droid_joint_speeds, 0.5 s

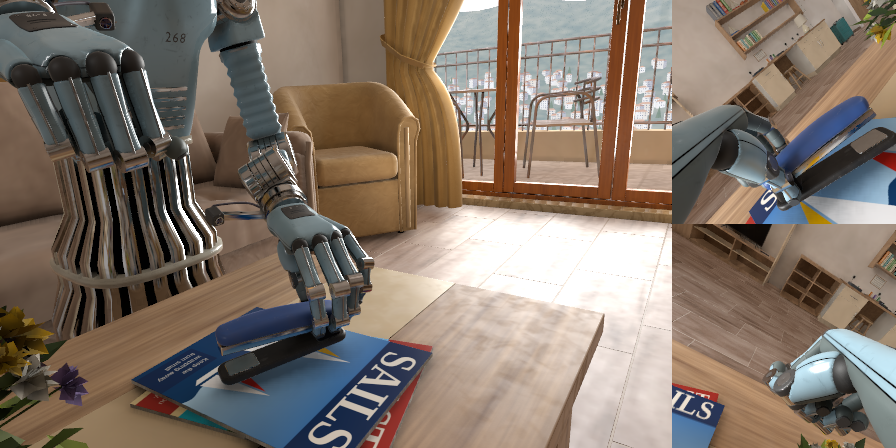R joints 17 54 8 136 35 -77 45, 549 -268 692, 2 14 -99, 100 -9 1, 0, tips 43 103 99, 17 70 62, 5 62 69, -10 58 62, -22 58 57. L joints 27 12 -38 100 -17 -40 32, 559 -89 498, 21 -11 -97, -86 44 -24, 25, tips 17 -71 127, 26 -112 128, 6 -112 128, -11 -104 123, -28 -108 106. Torso joints 143. Camera 890 -458 747, -60 75 -27, 79 61 -6

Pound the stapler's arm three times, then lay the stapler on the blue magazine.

[0.00, 0.00, 0.00, 0.00, 0.00, 0.00, 0.00, 1.00, 0.000, 0.000, 0.000, 0.000, 0.000, 0.000, 0.000, 0.000, 0.000, 0.000, 0.000, 0.000, 0.000, 0.000, 0.000, 0.00, 0.00, -0.02, -0.13, -0.07, 0.12, 0.09, 0.91, 0.000, 0.000, 0.000, 0.000, 0.000, 0.000, 0.000, 0.000, 0.000, 0.000, 0.000, 0.000, 0.000, 0.000, 0.000, 0.001]
